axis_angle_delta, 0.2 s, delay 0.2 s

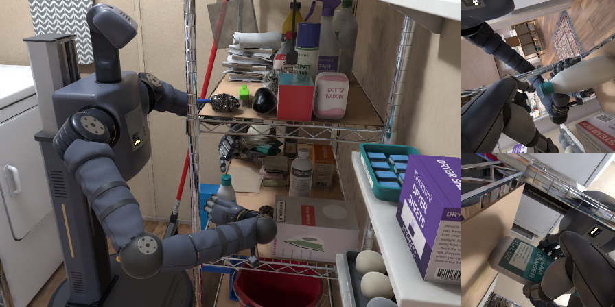R 398 -48 710, -9 97 -24, -100 -9 0, 63, tips 15 8 124, 21 87 125, 4 85 125, -13 83 122, -28 82 109. L 434 -2 838, 54 -72 -44, 80 60 0, 73, tips 15 13 123, 16 -107 123, 6 -43 74, -10 -40 66, -22 -39 59. Camera 551 -1037 1347, -13 90 -41, 99 15 1

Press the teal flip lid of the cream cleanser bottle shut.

right position: 0.0 0.0 0.0; gripper: 4.9; thumb: -0.1 0.0 0.0; index: 0.1 0.0 0.0; middle: -0.1 0.0 0.0; ring: 0.0 -0.1 0.0; little: 0.0 0.0 0.0
left position: 0.2 1.0 0.2; gripper: 7.2; thumb: 0.0 -0.1 0.0; index: -0.1 0.0 0.0; middle: 0.0 0.0 -0.1; ring: 0.0 0.0 0.0; little: 0.0 0.0 -0.1
